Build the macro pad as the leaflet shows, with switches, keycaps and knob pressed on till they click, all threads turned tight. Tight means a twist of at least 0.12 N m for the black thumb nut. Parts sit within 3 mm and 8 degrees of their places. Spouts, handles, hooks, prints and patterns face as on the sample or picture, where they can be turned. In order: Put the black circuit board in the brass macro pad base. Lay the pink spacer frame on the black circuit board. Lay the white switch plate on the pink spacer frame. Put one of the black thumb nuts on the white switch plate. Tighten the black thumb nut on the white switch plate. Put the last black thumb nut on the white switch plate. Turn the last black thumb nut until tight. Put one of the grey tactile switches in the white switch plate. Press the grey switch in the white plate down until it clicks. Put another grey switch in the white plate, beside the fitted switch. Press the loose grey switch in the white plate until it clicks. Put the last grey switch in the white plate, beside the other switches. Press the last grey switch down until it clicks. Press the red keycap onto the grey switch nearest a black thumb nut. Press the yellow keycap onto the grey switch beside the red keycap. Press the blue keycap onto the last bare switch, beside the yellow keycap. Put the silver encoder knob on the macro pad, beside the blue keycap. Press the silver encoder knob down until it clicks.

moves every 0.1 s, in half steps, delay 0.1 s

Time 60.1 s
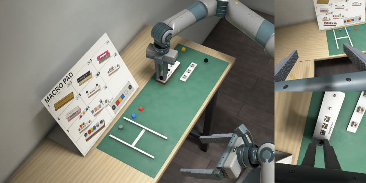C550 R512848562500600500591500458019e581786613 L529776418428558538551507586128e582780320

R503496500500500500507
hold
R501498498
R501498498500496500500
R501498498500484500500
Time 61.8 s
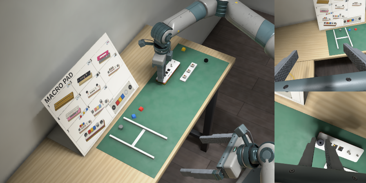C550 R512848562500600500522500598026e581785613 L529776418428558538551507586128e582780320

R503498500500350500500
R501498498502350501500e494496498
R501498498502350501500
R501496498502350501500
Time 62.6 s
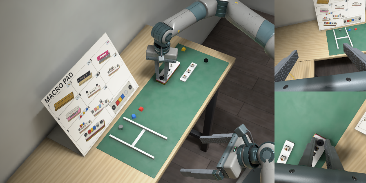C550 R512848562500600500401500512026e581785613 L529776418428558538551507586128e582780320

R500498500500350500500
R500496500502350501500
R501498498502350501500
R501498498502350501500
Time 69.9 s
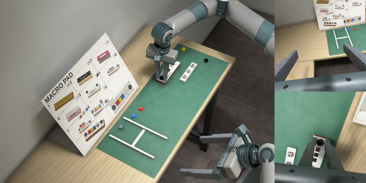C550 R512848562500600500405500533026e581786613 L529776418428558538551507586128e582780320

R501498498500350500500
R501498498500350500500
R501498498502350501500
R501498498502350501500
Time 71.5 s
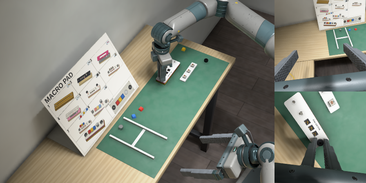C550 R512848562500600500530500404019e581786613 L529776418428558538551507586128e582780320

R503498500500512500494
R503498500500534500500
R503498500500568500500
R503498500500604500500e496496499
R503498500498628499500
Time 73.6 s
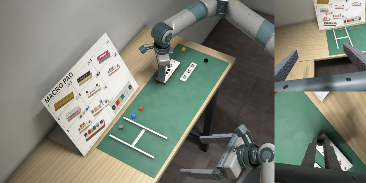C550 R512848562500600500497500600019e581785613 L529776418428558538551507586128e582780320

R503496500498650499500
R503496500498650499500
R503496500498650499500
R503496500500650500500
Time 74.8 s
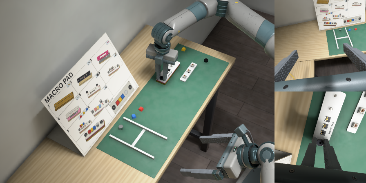C550 R512849562499600500591500459019e581785614 L529776418428558538551507586128e582780320

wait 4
R501494498
hold
hold
R501494498500500500510
R503494500500500500507
R503496500
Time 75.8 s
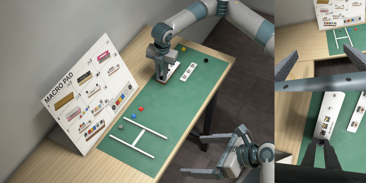C550 R512848562499600500591500458029e581785613 L529776418428558538551507586128e582780320

hold
R503500500500492500500
R503500500500476500500
R503500500500446500500
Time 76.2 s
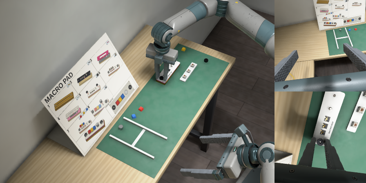C550 R512848562500600500591500459026e581785613 L529776418428558538551507586128e582780320

R501498498500408500500
R501498498500378500500
R501498498502362501500e494496498
R503498500502356501500
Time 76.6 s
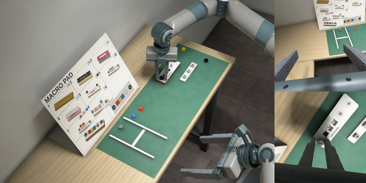C550 R512848562500600499600500500026e581786613 L529776418428558538551507586128e582780320

R503498500502352501500
R503498500500352500500
R501498498500352500500
R501498498500352500500
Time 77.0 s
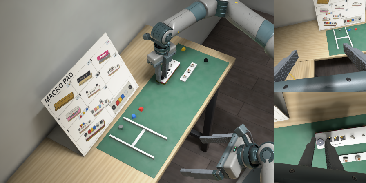C550 R512848562500600500569500572026e581785613 L529776418428558538551507586128e582780320

R503498500499352502500e497496500
R503496500499352502500
R502496501500352503500
R501498498502350501500
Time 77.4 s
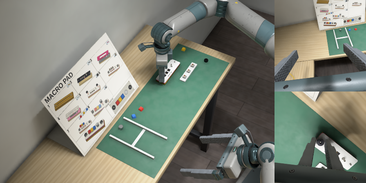C550 R512848562500600499493501600026e581785613 L529776418428558538551507586128e582780320

R500498500502350501500
R501498498500352500500
R503498500500352500500e496496499
R503498500500352500500
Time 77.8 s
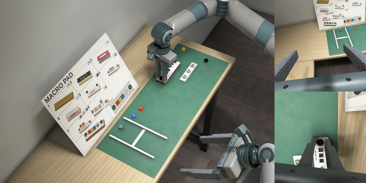C550 R512848562500600500422500562026e581786613 L529776418428558538551507586128e582780320

R503496500500352500500
R501498498500352500500
R501498498500352500500
R501498498502352501500
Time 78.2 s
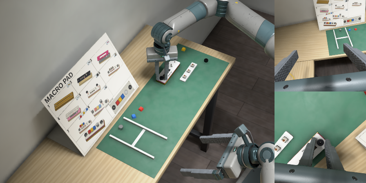C550 R512848562500600500401500485026e581785613 L529776418428558538551507586128e582780320

R503498500502352501500e497496500
R503498500499360502500
R503496500500374500500
R503498500500404500500
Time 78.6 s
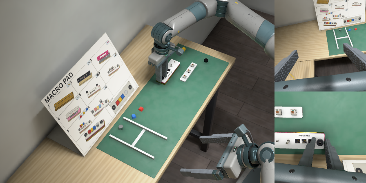C550 R512848562500600500444500417026e581785613 L529776418428558538551507586128e582780320

R501498498500442500500
hold
hold
R501498498502498501474
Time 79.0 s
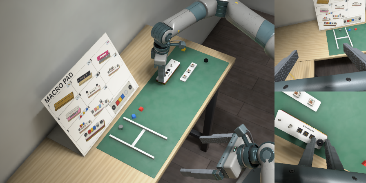C550 R512848562500600499482499402026e581785613 L529776418428558538551507586128e582780320

hold
hold
R501498498500500500500
R503498500500512500500
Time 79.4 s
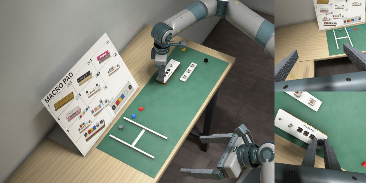C550 R512848562500600500483500401019e581785613 L529776418428558538551507586128e582780320

R503498500500532500500
R503498500500562500500
R501498498500594500500
R501498498500616500500e496494499
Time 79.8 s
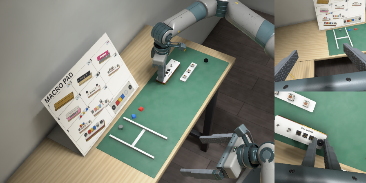C550 R512848562500600500463500407019e581786613 L529776418428558538551507586128e582780320

R501498498500630500500
R501498498500634500500
R503498500498636499500
R503498500498636499500
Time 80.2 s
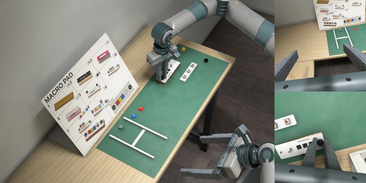C550 R512848562500600500411500454019e581785613 L529776418428558538551507586128e582780320

R503498500498636499500
R503498500500636500500
R503498500500638500500e496496499
R503498500500638500500
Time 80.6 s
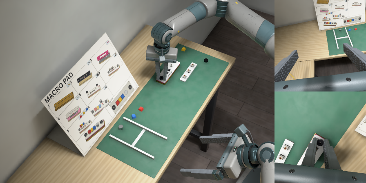C550 R512848562500600500404500527019e581786613 L529776418428558538551507586128e582780320

R503496500500638500500
R503496500500636500500
R503496500498636499500
R503496500498636499500
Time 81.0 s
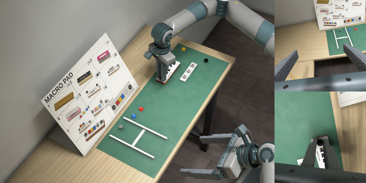C550 R512848562500600500450500586019e581785613 L529776418428558538551507586128e582780320

R503496500498636499500e496496499
R503498500500636500500
R503496500500636500500
R503496500500638500500
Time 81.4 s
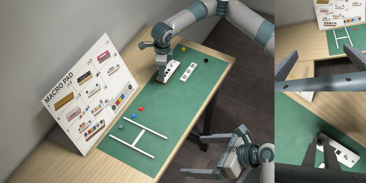C550 R512848562500600500523500597019e581785613 L529776418428558538551507586128e582780320

R503496500500638500500
R501496498500626500500
R501496498498606499500e494496498
R501496498500576500500
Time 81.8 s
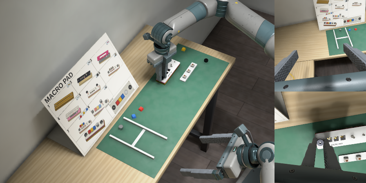C550 R512848562500600500582500557019e581786613 L529776418428558538551507586128e582780320

R503496500500546500500
hold
hold
hold
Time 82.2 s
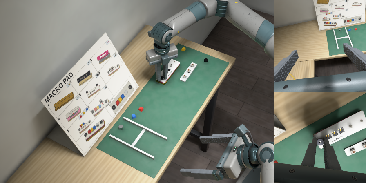C550 R512848562500600500594500535019e581785613 L529776417428558538551507586128e582780320

hold
R503496500500500500510
hold
hold
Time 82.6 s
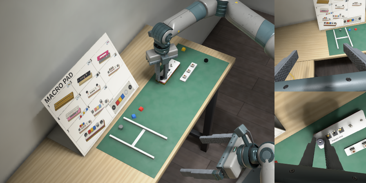C550 R512848562500600500594500534029e581785613 L529776418428558538551507586128e582780320

hold
hold
R501488498
R504474501500498500500
R513456506500484500500
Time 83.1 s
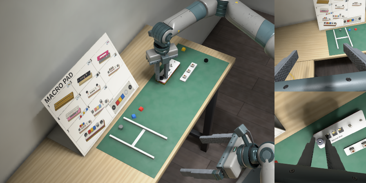C550 R512848562500600500594500534029e581785613 L529776418428558538551507586128e582780320

R527446514500464500507
R547454525500434500500
R563470533500410500500
R575484540500394500500
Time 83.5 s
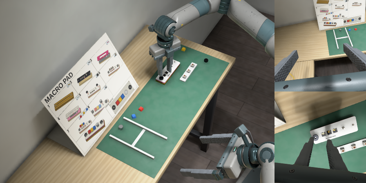C550 R517840565500600500584500555036e584783615 L529776417428558538551507586128e582780320

R580492544500386500500
R583494544500382500500
R584494545500378500500
R584496545501378498500
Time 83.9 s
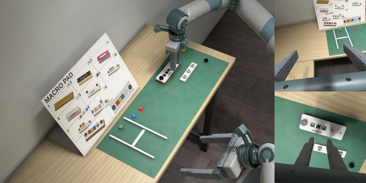C550 R529839572500600499535501594036e596783622 L529776418428558538551507586128e582780320

R584498545501378498500
R584498545500378500500
R584500545500378500500
R584506545500378500500
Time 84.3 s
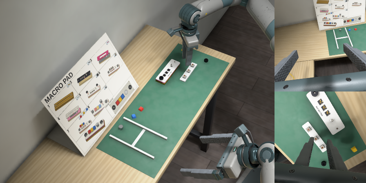C550 R543839579500600500468500595036e610784627 L529776418428558538551507586128e582780320

R583510544500380500500
R581514543500382500500
R578516543501386498500e592502510 Le497502500
R571518537501398498500e582504507
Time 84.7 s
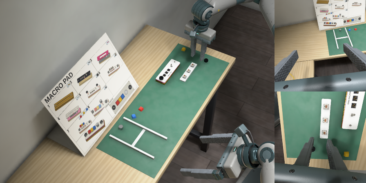C550 R556841587500600500416500555036e627783630 L529776418428558538551507586128e582780320

R559516532500414500500e570506505
R544512522500436500500
R531508515500458500500
R518504507501476498500
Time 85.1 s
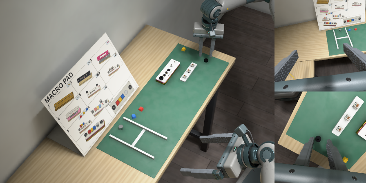C550 R565844592500600500401500511036e640784631 L529776418428558538551507586128e582780320

hold
hold
hold
hold
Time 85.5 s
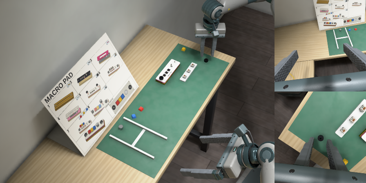C550 R566844593500600500400500504036e642784631 L529776418428558538551507586128e582781320

hold
hold
R503498500
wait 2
R501512498
R501526498499500502500
R500542497
R500550497499498502500
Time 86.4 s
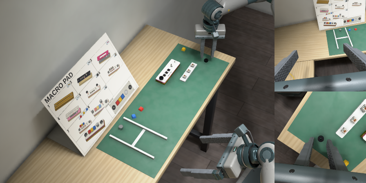C550 R566847593500600500400500504036e642784631 L529776418428558538551507586128e582780320

R500546497
R501536496
R501520498
hold
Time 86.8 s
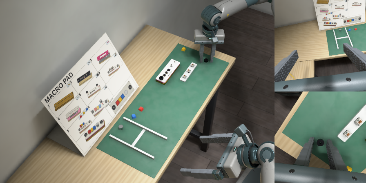C550 R566854592500600499400500503036e642784631 L529776418428558538551507586128e582780320

hold
hold
R503502500500500500478
hold
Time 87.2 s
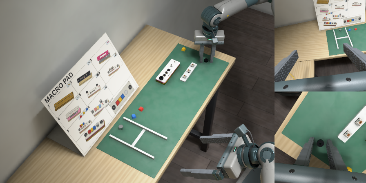C550 R566854592500600500400500503034e642784631 L529776418428558538551507586128e582781320

hold
hold
R501502498499500502494
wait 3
R501490498
R501474498500500500500
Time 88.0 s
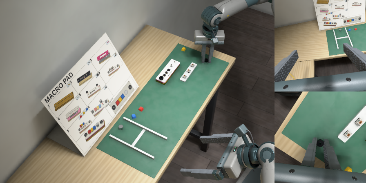C550 R566854592500600499400500503019e642784631 L529776418428558538551507586128e582781320

R498442499500496500500
R493418499500488500500
R474422497500466500500
R457442493500442500500
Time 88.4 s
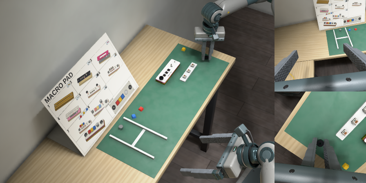C550 R565848592499600499400499501019e642783631 L529776418428558538551507586128e582780320

R442466492503426500500
R435484491502418501500
R434494490502416501500
R434498490502416501500
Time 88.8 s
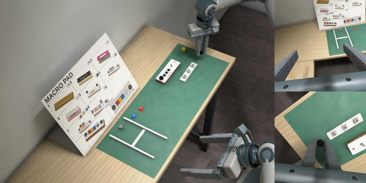C550 R557840591500600499406500466019e632783630 L529776418428558538551507586128e582780320

R435498491502416501500
R434498493502416501500
R434498493502416501500
R434500490500416503500
